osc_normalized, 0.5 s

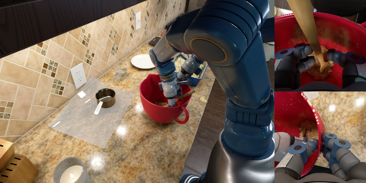R 166 430 1058, -31 41 -86, 92 -9 -38, 1, tips 0 -13 116, 15 11 120, -15 12 120. L 61 400 1021, 5 -39 -92, -97 -22 5, 23, tips 0 24 108, 15 -22 109, -16 -22 109. Camera -435 306 1491, 65 37 -66, 50 -86 1

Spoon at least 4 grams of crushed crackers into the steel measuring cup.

[0.000, 0.000, 0.000, 0.000, 0.000, 0.000, 1.00, 0.000, 0.000, 0.000, 0.000, 0.000, 0.000, 0.000, 0.000, 0.000, 0.033, -0.010, 0.019, -0.415, -0.172, 0.245, 0.59, 0.000, 0.000, 0.000, 0.000, 0.000, 0.000, 0.000, 0.000, 0.000]
